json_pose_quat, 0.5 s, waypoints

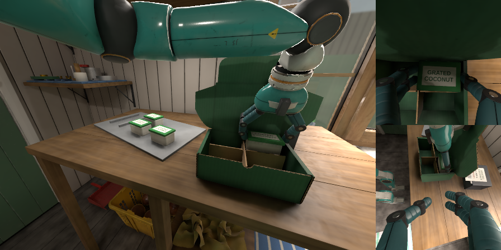R 477 -230 201, 20 54 -82, 98 -7 19, 25, tips 0 -22 145, 12 21 147, -12 21 147. L 551 -43 92, 38 2 -93, 2 -100 -1, 80, tips 0 50 146, 12 -47 147, -12 -47 147. Base. Head 22 22. Camera 191 35 244, 86 35 -37, 37 -93 0
{"right": {"position": [0.477, -0.230, 0.201], "rotation": [0.127, -0.678, -0.670, -0.273], "gripper": 0.025, "thumb": [0.000, -0.022, 0.145], "index": [0.012, 0.021, 0.147], "middle": [-0.012, 0.021, 0.147]}, "left": {"position": [0.551, -0.043, 0.092], "rotation": [0.006, -0.981, -0.011, -0.193], "gripper": 0.080, "thumb": [0.000, 0.050, 0.146], "index": [0.012, -0.047, 0.147], "middle": [-0.012, -0.047, 0.147]}, "base": [0.000, 0.000, 0.000], "head": [0.383, 0.381]}

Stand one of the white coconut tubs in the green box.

{"right": {"gripper": 0.026}, "left": {"position": [0.551, -0.042, 0.092], "gripper": 0.088, "thumb": [0.000, 0.055, 0.146], "index": [0.012, -0.052, 0.147], "middle": [-0.012, -0.052, 0.147]}, "head": [0.382, 0.381]}
